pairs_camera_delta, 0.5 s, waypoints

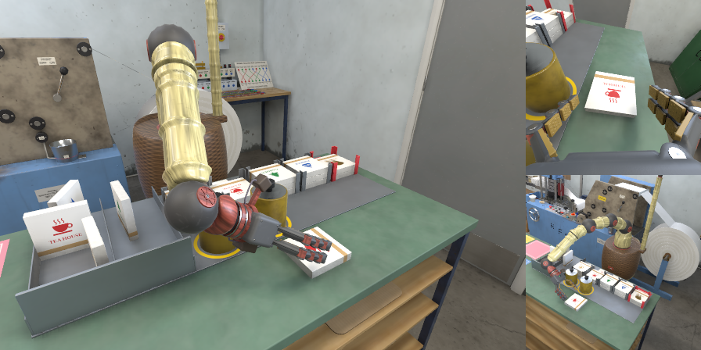R 82 140 632, 70 32 64, 62 18 -77, 132. Base. Camera 456, 1 -90 -43

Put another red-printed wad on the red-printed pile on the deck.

position x=+19 y=-18 z=+4 rotation rx=-33.6 ry=-27.9 rz=-4.1 | base forward=+0 left=+0 turn_left=+0.0
